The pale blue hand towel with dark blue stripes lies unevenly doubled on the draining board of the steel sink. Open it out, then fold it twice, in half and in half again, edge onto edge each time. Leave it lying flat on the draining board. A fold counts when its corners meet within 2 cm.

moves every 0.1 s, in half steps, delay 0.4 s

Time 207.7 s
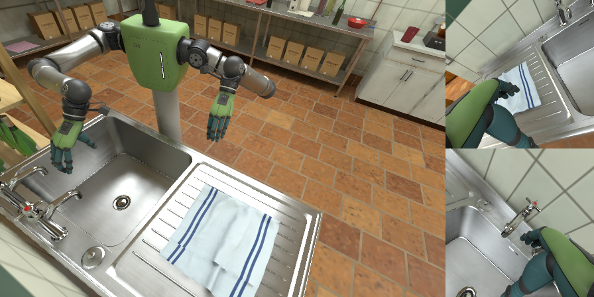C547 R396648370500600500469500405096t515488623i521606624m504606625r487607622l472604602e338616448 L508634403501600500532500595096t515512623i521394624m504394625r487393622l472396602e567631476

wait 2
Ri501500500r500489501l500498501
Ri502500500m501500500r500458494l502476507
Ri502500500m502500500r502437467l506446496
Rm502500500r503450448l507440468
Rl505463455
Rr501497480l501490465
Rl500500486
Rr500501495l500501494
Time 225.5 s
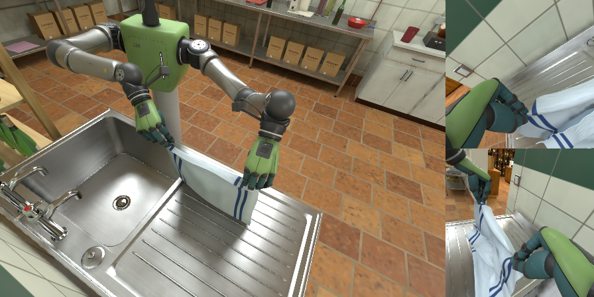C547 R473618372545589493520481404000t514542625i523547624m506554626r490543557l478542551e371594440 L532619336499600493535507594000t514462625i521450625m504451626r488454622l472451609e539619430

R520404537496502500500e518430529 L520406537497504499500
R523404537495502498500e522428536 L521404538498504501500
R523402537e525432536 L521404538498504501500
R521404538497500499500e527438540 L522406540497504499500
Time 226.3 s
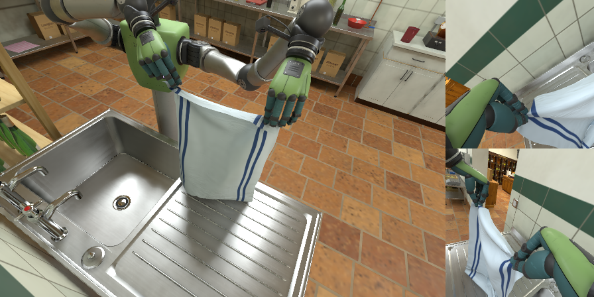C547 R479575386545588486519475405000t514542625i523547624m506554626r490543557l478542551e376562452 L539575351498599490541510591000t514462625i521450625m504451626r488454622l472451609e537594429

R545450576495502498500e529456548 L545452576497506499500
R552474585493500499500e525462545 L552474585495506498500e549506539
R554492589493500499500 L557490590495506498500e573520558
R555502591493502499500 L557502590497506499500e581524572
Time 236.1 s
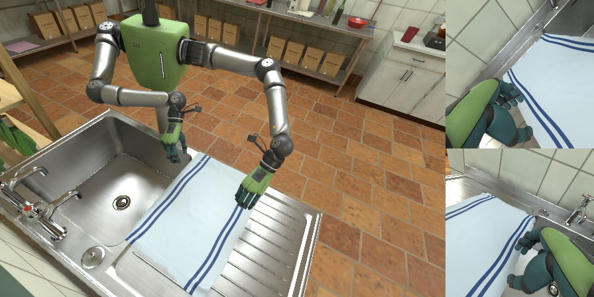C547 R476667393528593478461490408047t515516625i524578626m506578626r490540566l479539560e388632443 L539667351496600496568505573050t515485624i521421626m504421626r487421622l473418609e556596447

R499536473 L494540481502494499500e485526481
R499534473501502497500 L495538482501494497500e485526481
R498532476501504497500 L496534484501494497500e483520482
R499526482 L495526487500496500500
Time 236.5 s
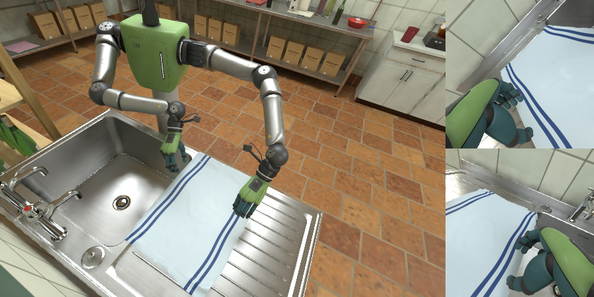C547 R476675388529593478459492409050t515514625i524580626m506580626r490540566l479539560e389635444 L538675347497600498565503576051t515486624i521420625m504420626r487420622l473418609e553602443

R500512491 L498514492
hold
hold
hold
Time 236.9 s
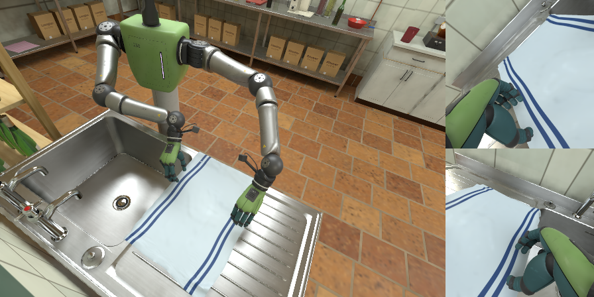C547 R476683382530593478456493410050t515514625i524580626m506580626r490540566l479539560e391638445 L537684343499600499562501579051t515486624i521420625m504420626r487420622l473418609e550607439

R500504500 L501504502
R500510500499500498500 L501514502
R501516497 L501522502
R501518497 L501522502
R500516500 L501518502499498498500
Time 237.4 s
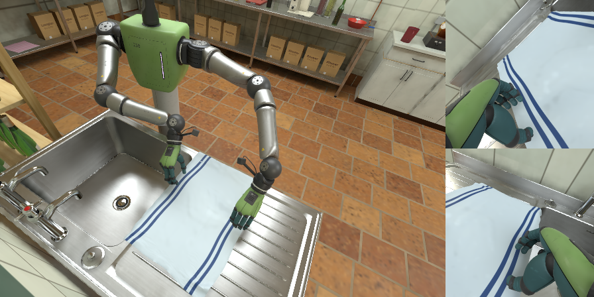C547 R476684381530593478456493410050t515514625i524580626m506580626r490540566l479539560e392638446 L536686342499600499561502579051t515486624i521420625m504420626r487420622l473418609e549608437

R501510502 L501512502
R500510500t500499500 L500508500500500500500
L502508499
R500508500t500498500 L500510500
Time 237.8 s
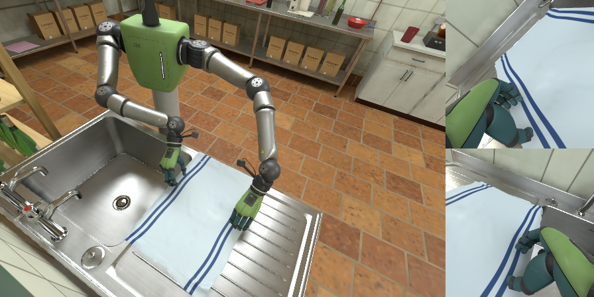C547 R476687380531592478456493411050t515514625i524580626m506580626r490540566l479539560e392640446 L537689342499600499561502579051t515486624i521420625m504420626r487420622l473418609e548610437

Rt499498500
R502508499498502501500
Rt499497500
hold
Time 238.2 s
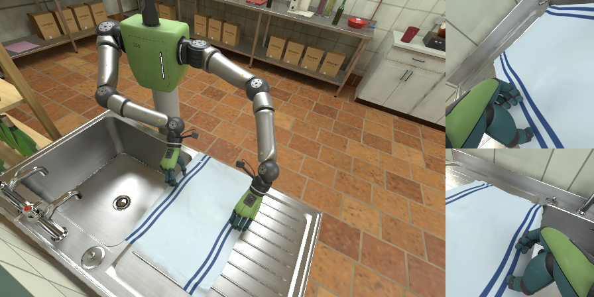C547 R476687380532592478456494410050t516515624i524580626m506580626r490540566l479539560e392640446 L537691342499600498561502579052t515487624i521420625m504420626r487420622l473418609e548611437

Rt499503500i500495500m500495500 Lt500495500i500505500m500505499r500505500l500503500
Rt500504500 Lt500494500m500506499l500504500
Ri500494500m500494500 Li500505500r500505500l500504500
Rt500504500i500494500m500494500 Li500505500m500505500r500505500l500504500
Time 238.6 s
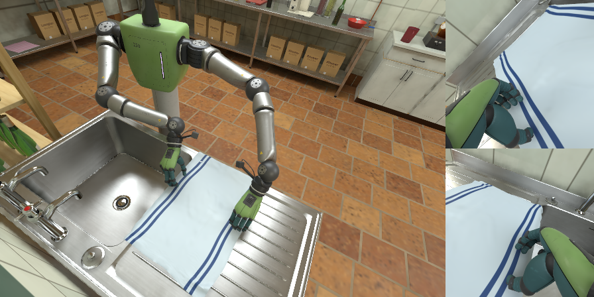C547 R476687380531592478455493411050t515515624i524580626m506580626r490540566l479539560e392640446 L536691342499600499561501580052t515487624i521420625m504420626r487420622l473418609e548611437

Ri500494500m500494500 Lt500495500i500505500r500506500l500504500
Rt499504500i500494500m500494500 Li500506500m500504500r500505500l500504500
Rt499505500i500494500m500494500 Lt500495500i500506500m500504500r500506500l500504500
Ri500494500m500494500 Lt500495500i500506500m500504500r500506500l500504500
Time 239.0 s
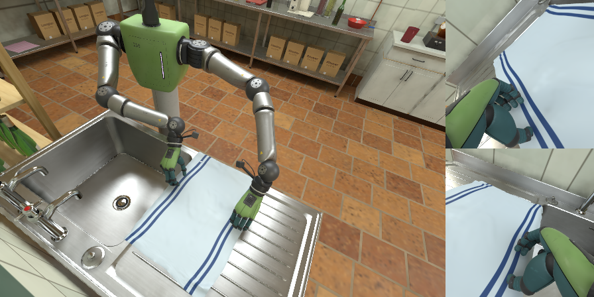C547 R476688381531592478456493411043t516516624i524574626m506574626r490540566l479539560e392641446 L537691342499600499561501580045t515485624i521425626m504426625r487426622l472422609e548611437

Rt499505500i500494500m500494500 Lt500494500i500506500m500504500r500506500l500505500
Rt499505500i500494500m499494500 Li500506500m500504500r500506500l500505500
Rt499505500i500493500m499494500 Lt500494500i500506500m500504500r500506500l500505500
Rt499505500i500493500m499494500 Lt500493500i500506500m500504501r500506500l500506500
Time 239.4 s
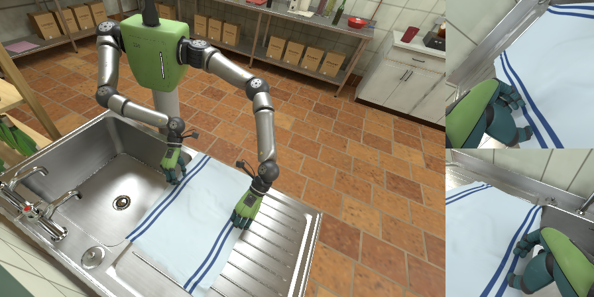C547 R476688380531592477455493411033t516519624i524566626m507568626r490540566l479539560e392640446 L537691342499600499561501580037t515484624i521433626m504431625r487433622l472427609e548611437

Rt500505500i500493500m500494500 L500510500t500493500i500506500m500504501r500506500l500506500
Rt500506500i499493500m500494500 Lt500492500i500507500m500505500r500506500l500506500
Rt500506500i499493499m500494500 L500510500t500492499i500507499m500506499r500506500l500506500
Rt500506500i500493499m499494500 Lt500491500i500507499m500506500r500506500l500506500
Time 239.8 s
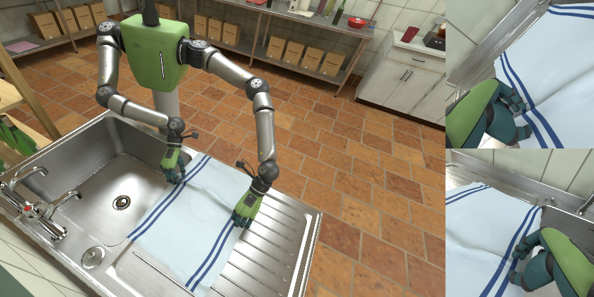C547 R476687380531592477455492411022t515524625i524558626m507564626r490540566l479539560e392640446 L537691342499600499561501580028t515481625i521440626m504436625r487441622l472434609e548611437

Rt500506500m499493500 Lt500491500i500506499m500505500r500506499l500506500
Rt500506500 Lt500491500i500505499m500505500l501506500
Rt500506499m500493499 Lt500490499m500506500l501506500
Rt500506499m500493499 Lt500489499m500505500l500505500
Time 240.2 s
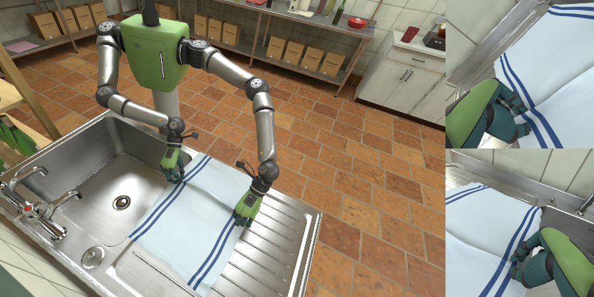C547 R476687380531592476455492411009t515531625i524550626m507560626r490540566l479539560e392640446 L537691342499600499561501580017t515477625i521448626m504443625r487448622l472441610e548611437

Rt500506500m500494500 Lt500490499m500505500
Ri499499500m499495500 Lt500490499
Rt500506500i499500501m499495500 Lt500490499
Rt500507499i499502500 Lt501492498i500501500m500502499
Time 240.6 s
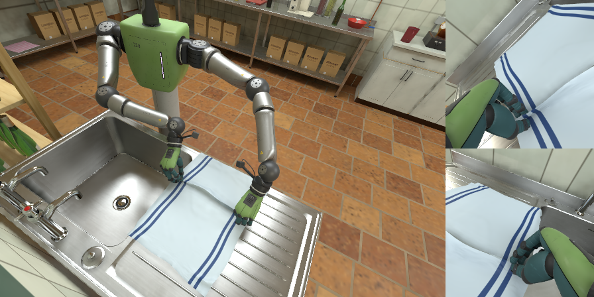C547 R476687380531592476455492411000t515537624i524547624m507554625r490540566l479539560e392640446 L537691342499600499561501580004t515470625i521454624m504449626r487453621l472449610e548611437

Ri499499500m500498499 Lt501485496i500505498m500504498
Rt501511496i499495498m499495497r500500499l500500499 Lt502479493i499509496m500506497
Rt502517493i498492497m499492496r500500497l500500497 Lt502477492i498510496m501506497
Rt502520492i497490496m499490495l501500497
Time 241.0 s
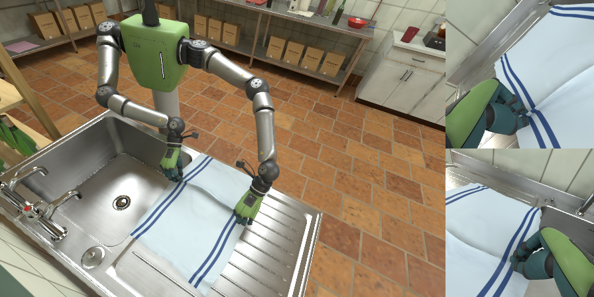C547 R476687380531592476455492411000t515540625i524549625m506550626r490540566l479539560e392640446 L537691342499600499561502580000t514466626i521452625m504452626r487453621l472451610e548611437

R501506502i496491496r500500497 L500508500
R502496503t502518493r500500497l501501497 L501498502
R504482503 L502484503
R502466503t502516493i498492497m498492496r500500497l500500498 L504466503
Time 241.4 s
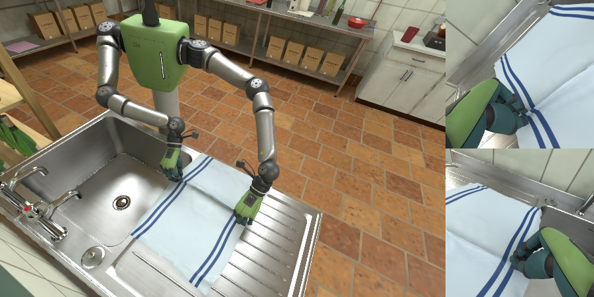C547 R476687380531592476455492411000t515543624i525549625m506550625r490540564l479539558e392640446 L537691342499600499561502580000t514465625i520452625m504453626r487453621l472451610e548611437

R502452503t501514495i498493498m498493497r500500497l500500498 L502452503
R502442503t501515494i498492497m498492496l500500498 L503442505
R505444504t502517494i497492497r500501497l500501498e499470489 L503444505
R502470503t501501500i500502501m501501500r500501499l500501499 L502468503
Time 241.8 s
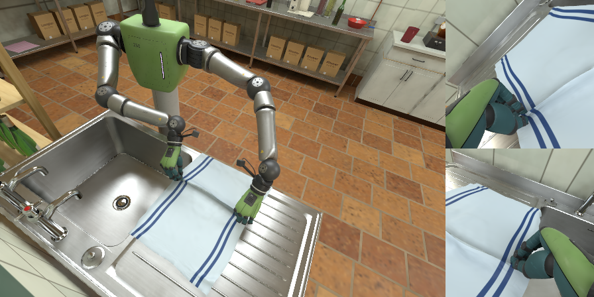C547 R476685381531592477455493411000t515543625i523549625m507549625r490540561l479540555e392640446 L537688343499600499561502579000t514465625i519452625m504453626r487453621l472451610e549610438

Rt501500500m501502500r500501502l500500502
Rt501502499m501501500r500500505l500499504
R500500500t501506498i499499499m500498499r500500505l500499504
Rt500505498m500498499
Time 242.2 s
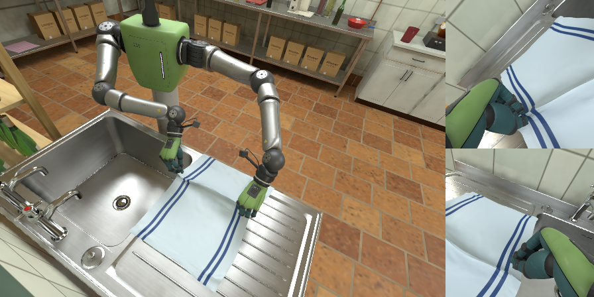C547 R477673382531592477455493411000t514543625i524548625m505549625r490541557l479540552e392635444 L537677344499600498561502579000t514465625i519452625m504453626r487453621l472451610e552604441

Rt500503499i500500499m500499499l501500502
Rr500500501
Rt501504499
hold
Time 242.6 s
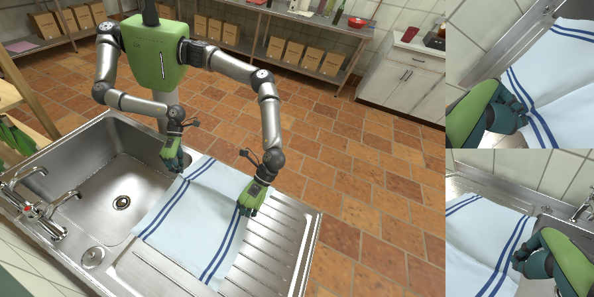C547 R477673382531592477455493411000t515542625i523549625m506550625r490541562l478539556e392634444 L537677344499600498561502579000t514465625i519452625m504453626r487453621l472451610e552604441

hold
Ri501502500
hold
Rt500503499
Rm500499500r500499501
Rl500500501
hold
Rt500503499
hold
Ri501503501
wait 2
Ri500501500
Rt500503499
hold
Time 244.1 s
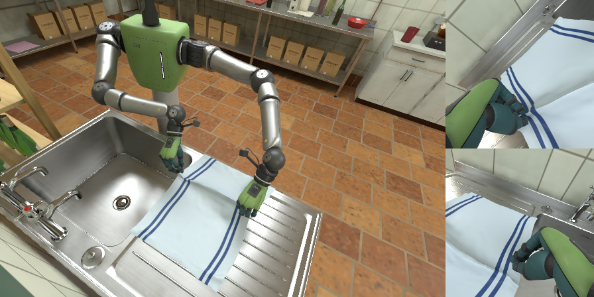C547 R477673382531592477455493411000t514541625i524549625m506550625r491540565l479539559e392634444 L537677344499600498561502579000t514465625i519452625m504453626r487453621l472451610e552604441

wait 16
Rt500503498
hold
hold
Rt500505499m500498499r499501499l500500499
R502504499499498498500t500503499i501504501m500500499
R507514496500492496500t500495500i502510501m500507500r499500500l501500500
R510522494499488494500t499486500i502517501m501514500r500500502l500500501
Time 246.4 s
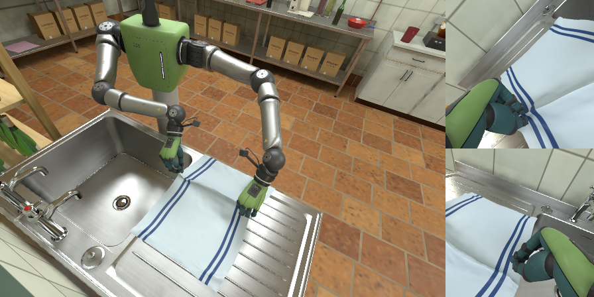C547 R477673382531592477455493411000t514541624i524548625m506550625r491540565l479539559e392634444 L537677344499600498561502579000t514465625i519452625m504453626r487453621l472451610e552604441

R510526494496488493500t499484500i501517500m500514500l500500502
R510528494496488493500m500511500
R511528496498488492500i499505500
R513524495498488492500t501499500
R511524496498488492500
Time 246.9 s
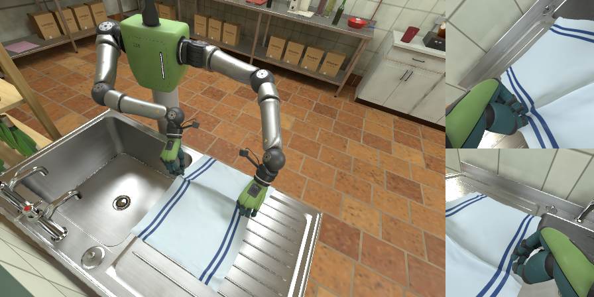C547 R478676381535591478460494409006t514536624i525556626m507557625r490540565l479539558e391636444 L537677344499600498561502579000t514465625i519452625m504453626r487453621l472451610e552604441

R508518498499492494500
R503508498498496497500t501501500i499500499
hold
hold
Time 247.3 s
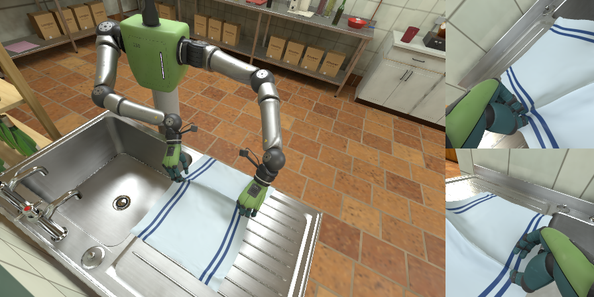C547 R481682380541589480468494405028t514525624i524568626m507567625r490541566l479539560e389640446 L537677344499600498561502579000t514465625i519452625m504453626r487453621l472451610e552604441

hold
R498504501
R498514501
R500520500
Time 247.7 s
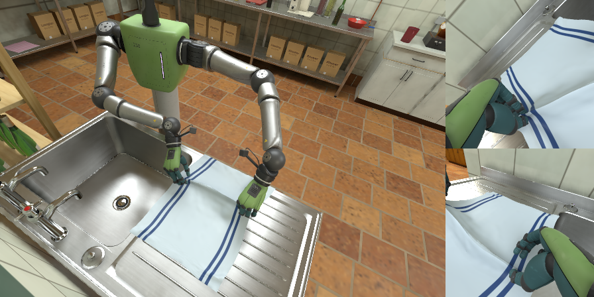C547 R482684379545587481472493404027t515526624i523568625m507567625r490541566l479539560e388642446 L537677344499600498561502579000t514465625i519452625m504453626r487453621l472451610e552604441

R502518499
R500512500
R500506500
R500506500
R500506500
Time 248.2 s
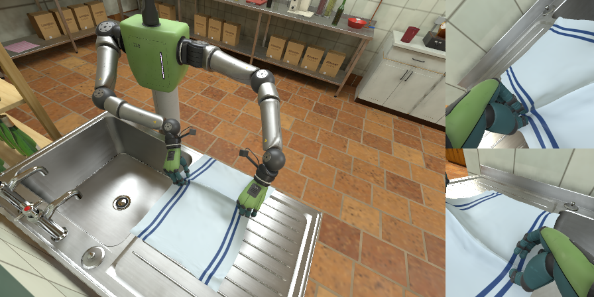C547 R482687379545587481472493404027t515526624i523568625m507567625r490541566l479539560e388643447 L537677344499600498561502579000t514465625i519452625m504453626r487453621l472451610e552604441

Rt501507499i500498500m499497500r500500499l500500499
Rt501513497i500494499m499494499r500500497l501500497
Rt501515496i499493498m499493498
Rt500508498i499495499r500500497l501501497
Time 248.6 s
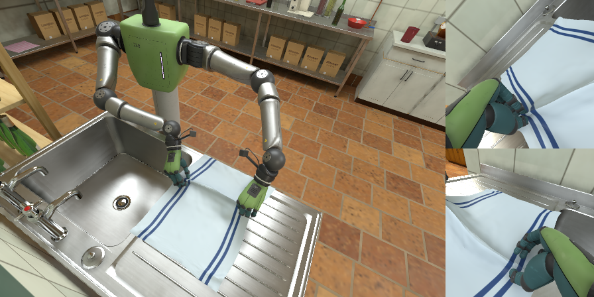C547 R482689379545587481472493404027t515526624i523568625m507567625r490541566l479539560e389644447 L537677344499600498561502579000t514465625i519452625m504453626r487453621l472451610e552604441

Rt500500501i500499500m500498500r500500497l501500498
Rt500495502i501502501m500501501l500500498
Rt500495502m500501502r500500497l500500498
Rt499496502r500501498
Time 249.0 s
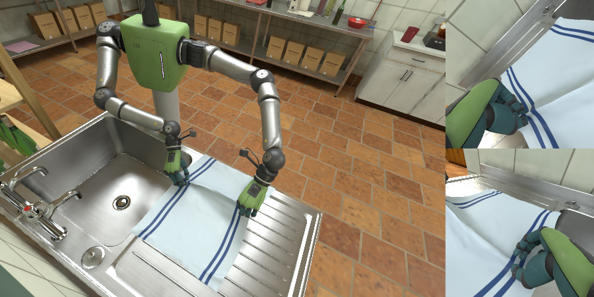C547 R482689379545587480472493404011t516537621i523563624m506563623r490541563l479539557e389644447 L537677344499600498561502579000t514465625i519452625m504453626r487453621l472451610e552604441

Rt499496501l500501499
Ri500500501r500501501l500500501
Rr500500502
Rr500500503l501499502
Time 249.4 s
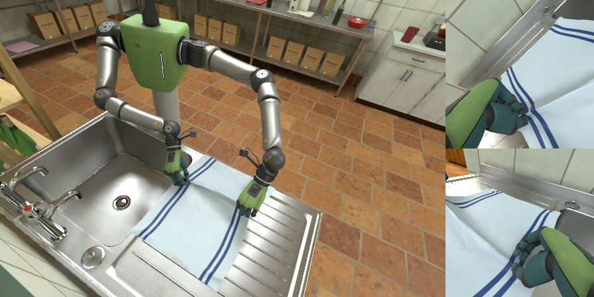C547 R482689379545587480472493404011t516536623i523563624m506561623r490540560l479540555e389644447 L537677344499600498561502579000t514465625i519452625m504453626r487453621l472451610e552604441

Rl501499502
R501504502t500497501i500503500m500504502r500500502
R504504503t500486502i501513501m500515503r500500502l500500502
R505504504t500475501i500524500m500523502r500500502l500500502
R505506504t500474500i500524500m500527502r500500502
R505506504t499477498m500524499r500500502l500500502
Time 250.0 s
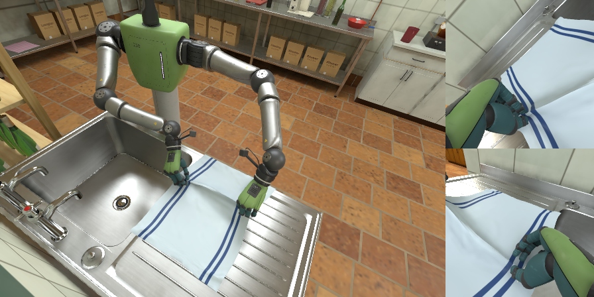C547 R482689379545587480472493404015t515532624i524563625m506561624r490541562l479539556e389644447 L537677344499600498561502579000t514465625i519452625m504453626r487453621l472451610e552604441

R505506504t498483498m500517499
R505504504t497487498m500508499r500499501
R506504506m500499500
R507504505t496495499m500495501
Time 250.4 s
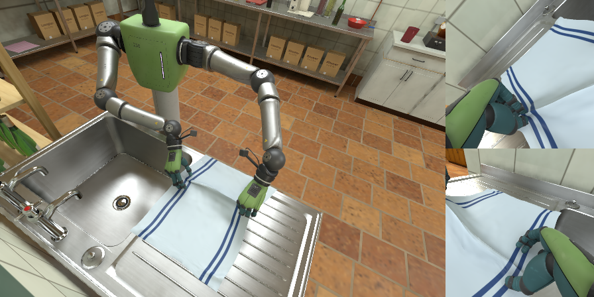C547 R483689380545587480472493404062t517509625i524588626m506585626r490541565l479539559e389644448 L537677344499600498561502579000t514465625i519452625m504453626r487453621l472451610e552604441

R507504505t496499500
R506504506t496500500
R506504506t499507501i500499500m500498500l500500499
R506504506t500515501i499495500m500495499r500500497l500500497
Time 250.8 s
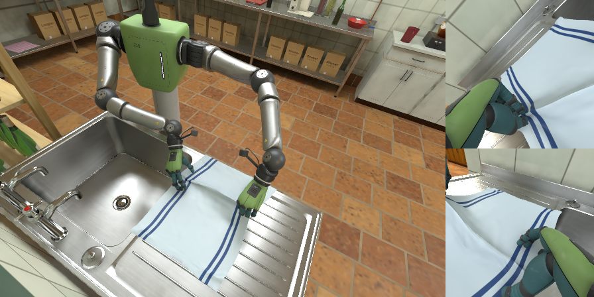C547 R484689381545587481471494404082t517496623i524591626m506595625r490540566l479539560e390645448 L537677344499600498561502579000t514465625i519452625m504453626r487453621l472451610e552604441

R508504507t501521501i499492500m500491499l501500497
Rt500501500i500502499m500501500r500500501l500500501
R504504503t498494500i501505500r500500502l500500502
R505504504t498489499
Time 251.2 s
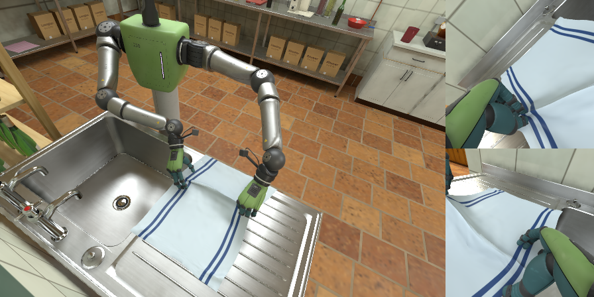C547 R485689382545587481472494404077t515499624i524591626m506591625r490540566l478539559e390645448 L537677344499600498561502579000t514465625i519452625m504453626r487453621l472451610e552604441

R506504506t497491499i500502500m500502500
R505504504t497492499
Rt496494499
hold
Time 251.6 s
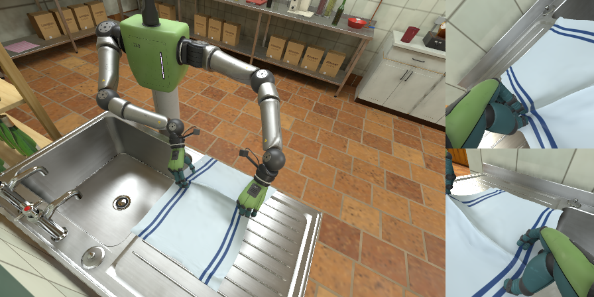C547 R486689383545587481472494404069t517506625i524591626m506590625r490540566l478539559e391645448 L537677344499600498561502579000t514465625i519452625m504453626r487453621l472451610e552604441

hold
R500492500t498502500i500499500m500499500
R501484502t499509501i500496500m500496500r500500499l501500499
R498486501497506499500t501517501i500493501m500493500r500500497l501500497
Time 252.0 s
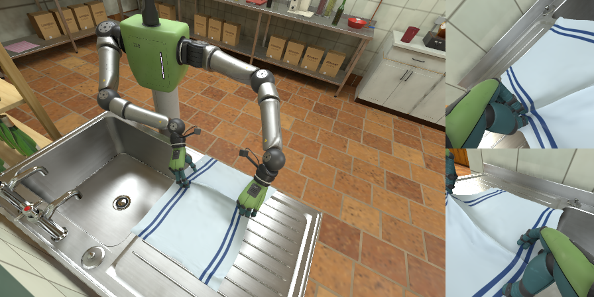C547 R486689384545587481472494404077t516500624i524592625m506591625r490540566l478539559e392645448 L537677344499600498561502579000t514465625i519452625m504453626r487453621l472451610e552604441

R495496498495510496500t501519500i500491500m500491499
R495500498497512495500t500496500i500502500m500503500r500500502l500500502
R494500497497512495500r500500502l500500502
R496500497495512496500
R495502498495512496500t500495499r500500501l500500501
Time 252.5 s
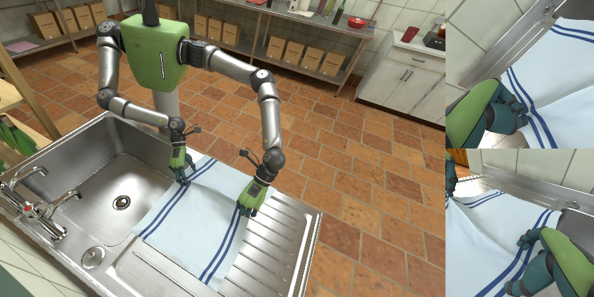C547 R486687384545587480470493405065t515508625i524588626m506587625r490540564l479539558e392645448 L537677344499600498561502579000t514465625i519452625m504453626r487453621l472451610e552604441

R497500499498508497500
hold
hold
hold
